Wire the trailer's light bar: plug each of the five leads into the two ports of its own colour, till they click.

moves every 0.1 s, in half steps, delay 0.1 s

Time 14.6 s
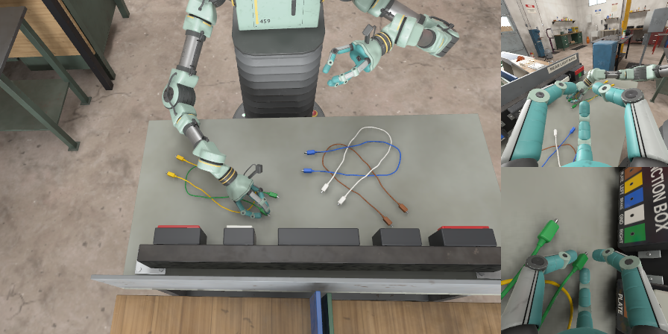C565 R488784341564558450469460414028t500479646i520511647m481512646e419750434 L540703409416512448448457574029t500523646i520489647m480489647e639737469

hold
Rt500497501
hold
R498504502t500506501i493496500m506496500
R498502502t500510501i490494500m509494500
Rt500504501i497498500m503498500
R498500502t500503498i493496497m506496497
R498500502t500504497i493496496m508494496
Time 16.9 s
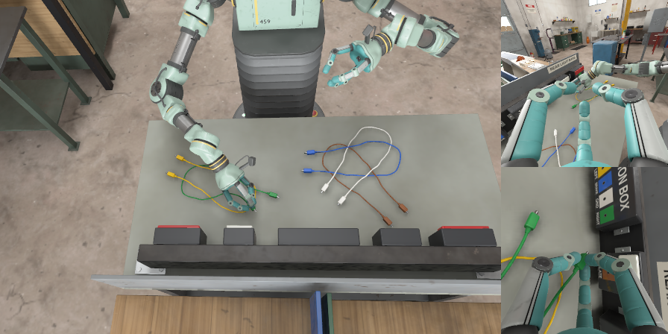C565 R474768342549557434448458425010t500485646i508505644m487508646e404745439 L540703409416512448448457574029t500523646i520489647m480489647e639737469

R368476512496552498500
R366486512496552498500
R364490510496552498500
R366496504496552498500
R370504496496552498500
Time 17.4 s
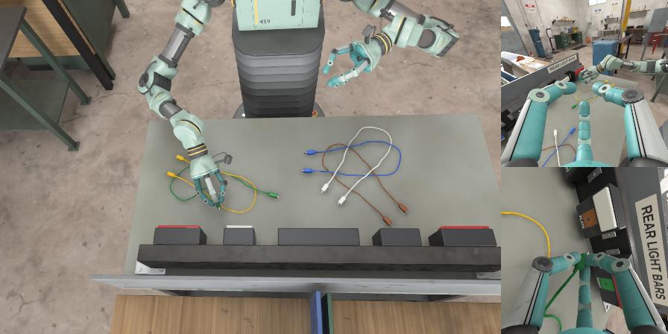C565 R449764343526555421427458447010t500485646i508505644m487508646e396747447 L540703409416512448448457574029t500523646i520489647m480489647e639737469

R387518480496548498500
R411528469496542498500
R445532466498530500500t500504499i500499500m503495498
R471526469498518500500
R489516480
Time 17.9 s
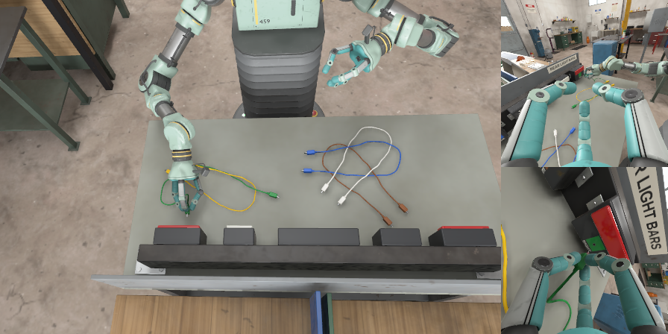C565 R427767339501553415413458473010t500485646i508505644m487508646e396751451 L540703409416512448448457574029t500523646i520489647m480489647e639737469

R494508490
hold
hold
hold
hold
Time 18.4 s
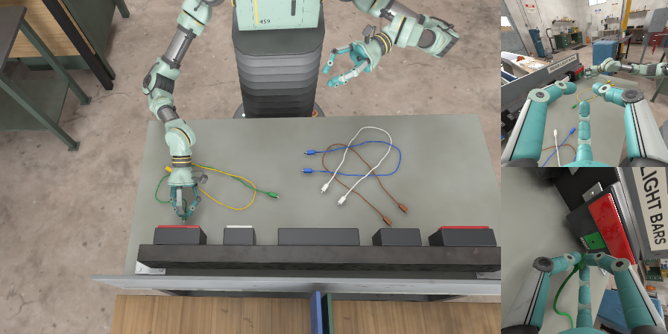C565 R425770336498553415413458476010t500485646i508504644m487508646e399752449 L540703409416512448448457574029t500523646i520489647m480489647e639737469

hold
R500496490504500500500
R501496476506500500500
R501496466510500500500
R501498466510500500500
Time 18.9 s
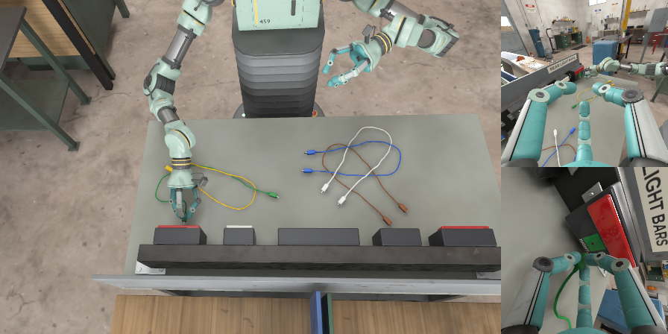C565 R426770333498555417413458475010t500485646i508504644m487508646e400750446 L540703409416512448448457574029t500523646i520489647m480489647e639737469

R501498472
R499498478
R499496478
R499496480
R500496486492500500500
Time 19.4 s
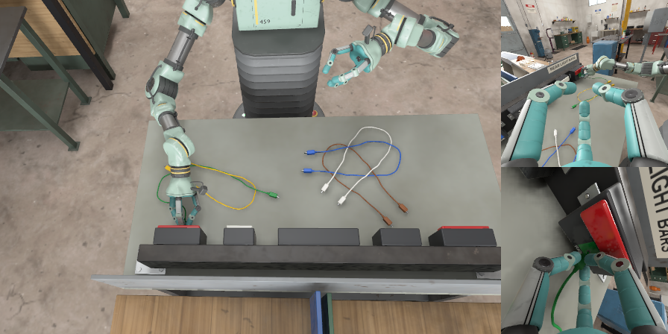C565 R426770327498558418413459474010t500485646i508504644m487508646e404748441 L540703409416512448448457574029t500523646i520489647m480489647e639737469

R500498494484500500500
R500498500484500500500t500505497i498499499m505495497
Rt500506497i497499498m507495496
Rt500507497i496498498m508494496
Rt500508497i496498498m509494496
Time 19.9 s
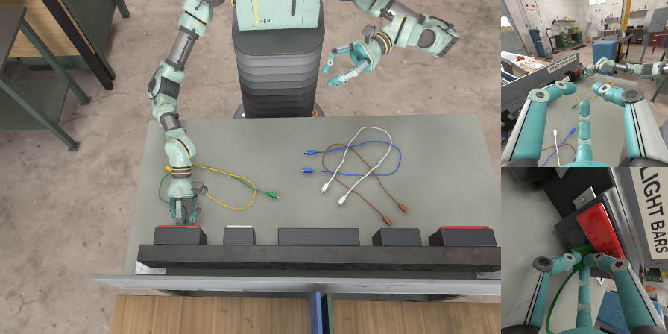C565 R426770326498552415413458476008t500485646i505503643m487507646e404750443 L540703409416512448448457574029t500523646i520489647m480489647e639737469

Rt500509496i496498498m510493495
Rm511492494
R498498498496500500500t500514493i491495494m518488489
R498500496492500500500t500519489i486491489m524485483e500500498
R498502492488500502500i485491488m524484483
